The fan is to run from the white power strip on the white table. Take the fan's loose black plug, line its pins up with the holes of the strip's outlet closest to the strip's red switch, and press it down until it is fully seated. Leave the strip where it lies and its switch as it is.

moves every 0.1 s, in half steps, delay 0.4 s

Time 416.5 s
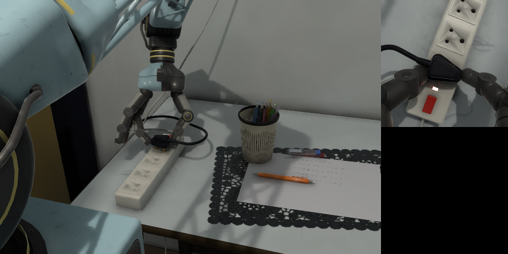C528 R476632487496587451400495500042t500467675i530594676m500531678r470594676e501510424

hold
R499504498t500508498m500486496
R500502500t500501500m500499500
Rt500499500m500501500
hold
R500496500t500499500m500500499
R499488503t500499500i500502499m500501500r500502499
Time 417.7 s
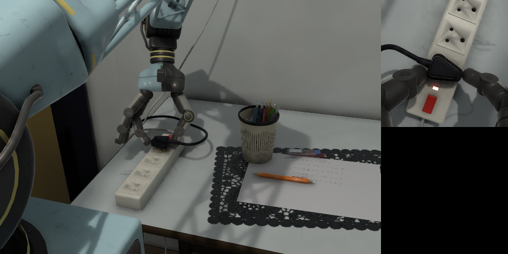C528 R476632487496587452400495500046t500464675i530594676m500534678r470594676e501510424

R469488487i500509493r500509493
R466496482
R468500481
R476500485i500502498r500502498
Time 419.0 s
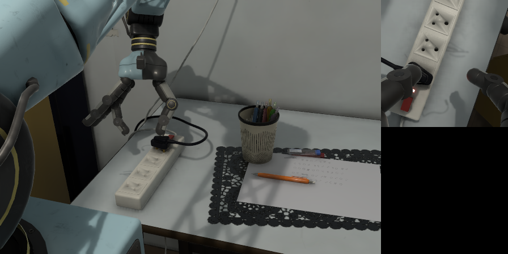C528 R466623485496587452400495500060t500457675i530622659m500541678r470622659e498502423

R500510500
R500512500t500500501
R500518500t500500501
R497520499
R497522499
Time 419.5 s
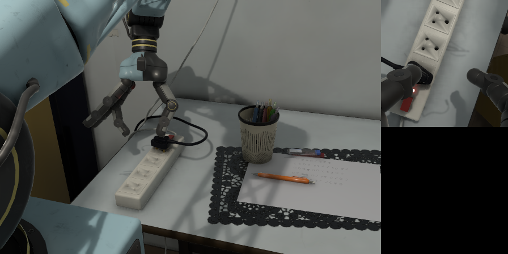C528 R466625485496587451400495500060t500457675i530622659m500541678r470622659e498503424

R496526498
R498528497t500503500
R498532497
R496536498t500504501
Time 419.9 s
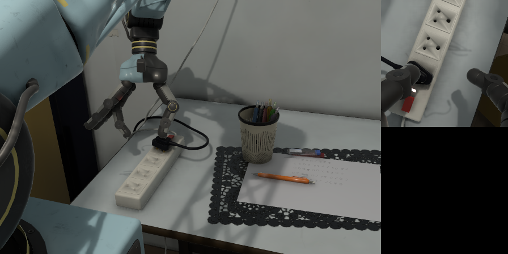C528 R467626485497587452400497500063t500455676i530622659m500541678r470622659e497504424

R499502503500500500500
hold
hold
Rt500500501
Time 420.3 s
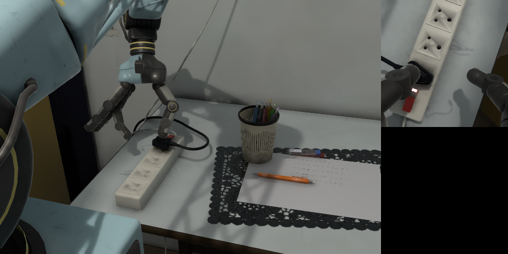C528 R467626485499587452400500501062t500455675i530622659m500541678r470622659e495504425

Rt500499500
Rt500498500
Rt500498500
R501506497t500498500
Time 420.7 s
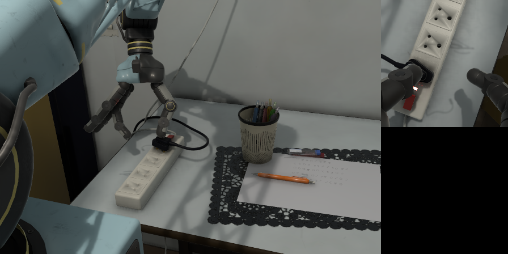C528 R466626486501587452400502500059t500458676i530622659m500541678r470622659e494504425

R498510497
R497514495t500497500
R497516495
R497518495t500498501
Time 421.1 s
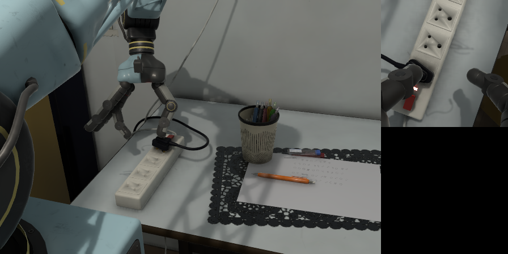C528 R467626486500588452400501500059t500458676i530622659m500541678r470622659e495504425

R496522493
hold
hold
Rt500500502
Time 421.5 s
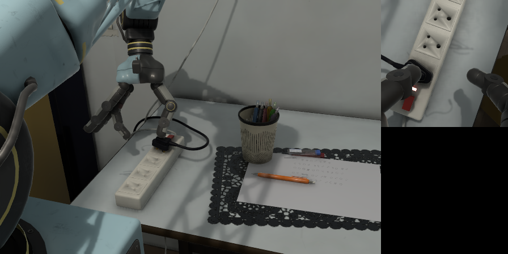C528 R466626486501588452400502500061t500456675i530622659m500541678r470622659e494504425

hold
Rt500501502
R501520494499500513500
R503518493499500520500e550526488
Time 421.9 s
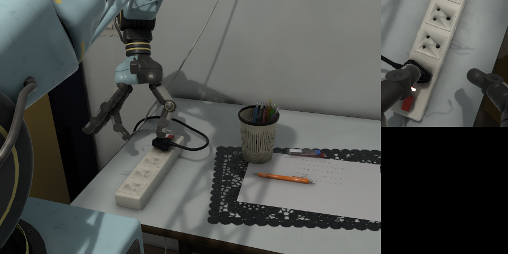C528 R466627485503588452400503500062t500455675i530622659m500541678r470622659e493504426

R504518492500500524500t500502501e564534484
R504518492499502527500e565538482
R502520492499502527500e558534483
R502520492499500527500e552532484
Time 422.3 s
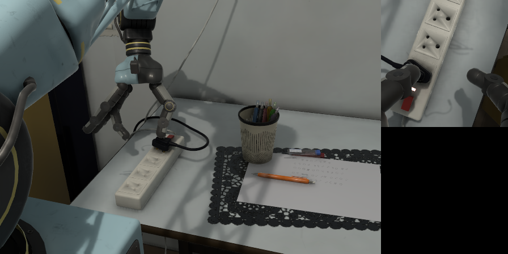C528 R466626485502588452400502500062t500455676i530622659m500541678r470622659e493504426

R502520492500500522500
R500522493
R497526492t500496502
R494530492t500495502
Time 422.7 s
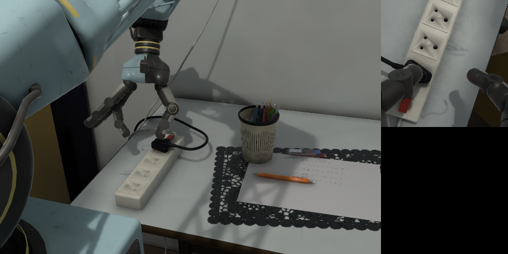C528 R466626485491587452401490500059t500459676i530622659m500541678r470622659e502507423

R496534491
R495536489497500509500t500494502
R499502503500500500500t500493502
Rt500492503
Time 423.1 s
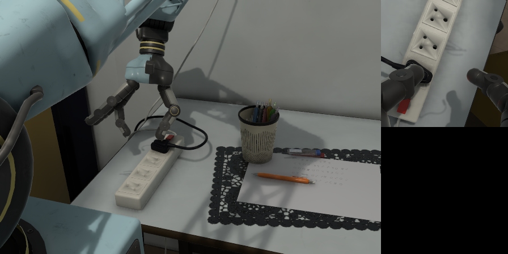C528 R467626485487587452401486500057t500460675i530622659m500541678r470622659e506509422

Rt500493502
Rt500498500
hold
Rt500498499
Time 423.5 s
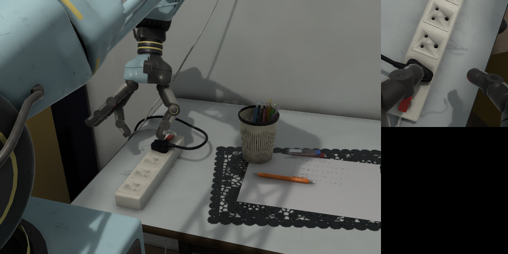C528 R467626486491588453401489500060t500457677i530622659m500541678r470622659e504508422

R501504497t500497499m500501500
R501498497t500493500m500505501
R499488498t500488500m500508501
R500470500t500485500m500511500
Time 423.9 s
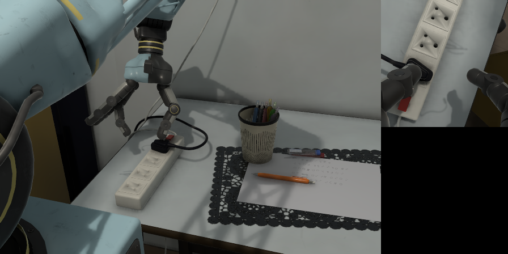C528 R467626486489587453401487500061t500457676i530622659m500541678r470622659e505508422

R499454503m500511500
R503444508t500492500m500511500
R505440514m500507500
R506436523
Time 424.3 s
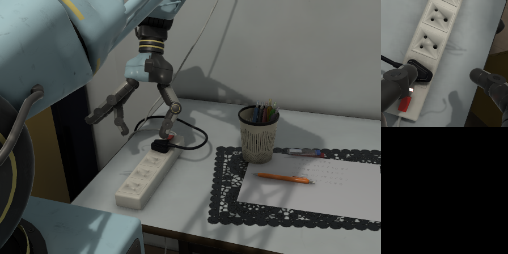C528 R467624485488587453401486500074t500450676i530622659m500546679r470622659e505508421

R505438525
R505446525
R506454523
R504466517
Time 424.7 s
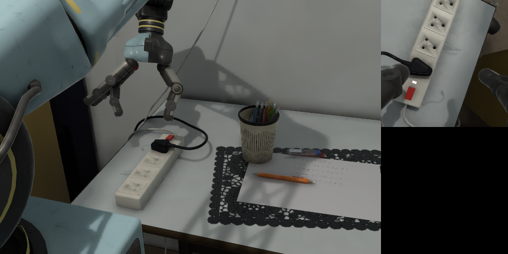C528 R467612487488587453401486500094t500440676i530622659m500558678r470622659e505502420

R501478509
R501490504
hold
hold
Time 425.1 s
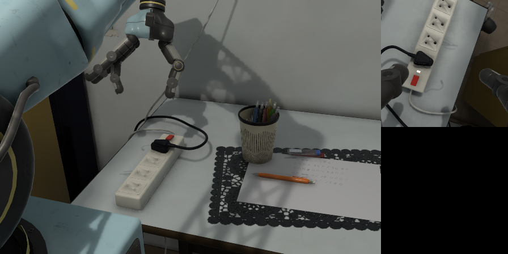C528 R469601493488587453401486500095t500440676i530622659m500558678r470622659e503499420

hold
hold
hold
hold
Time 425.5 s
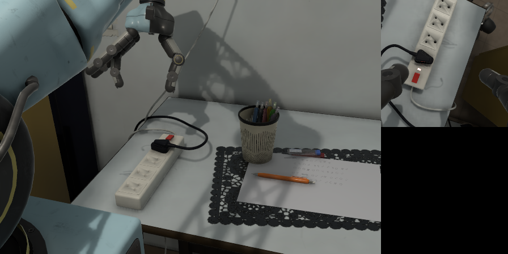C528 R469599494488587453401486500095t500440676i530622659m500558678r470622659e502498420

hold
hold
hold
hold
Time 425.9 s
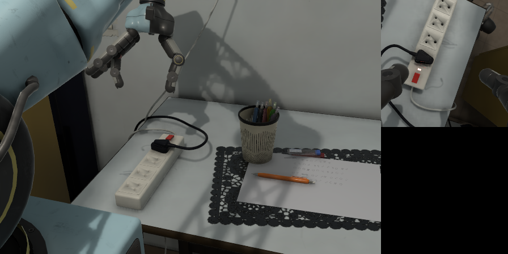C528 R469599494488587453401486500095t500440676i530622659m500558678r470622659e502498420

hold
hold
hold
hold
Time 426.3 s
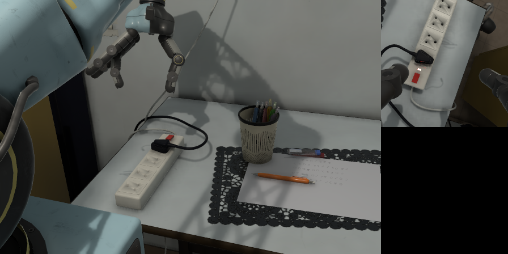C528 R469599494488587453401486500095t500440676i530622659m500558678r470622659e502498420

done
